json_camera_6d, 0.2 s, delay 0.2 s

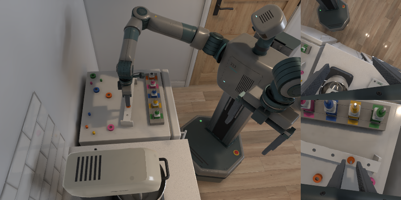R -129 7 1229, -3 61 79, 10 79 -61, 32. L 304 108 673, -3 61 79, 64 62 -45, 128. Base. Camera 1940, 3 -61 -79
{"right": {"position": [-0.129, 0.007, 1.229], "rotation": [0.995, -0.059, 0.085, 0.099, 0.790, -0.605], "gripper": 0.032}, "left": {"position": [0.304, 0.108, 0.673], "rotation": [0.770, -0.491, 0.407, 0.637, 0.624, -0.453], "gripper": 0.128}, "base": [0.000, 0.000, 0.000]}

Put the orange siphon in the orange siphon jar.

{"right": {"position": [-0.130, 0.026, 1.253], "rotation": [0.995, -0.058, 0.086, 0.098, 0.790, -0.605], "gripper": 0.032}, "left": {"position": [0.304, 0.108, 0.673], "rotation": [0.770, -0.491, 0.407, 0.637, 0.624, -0.453], "gripper": 0.128}, "base": [0.000, 0.000, 0.000]}
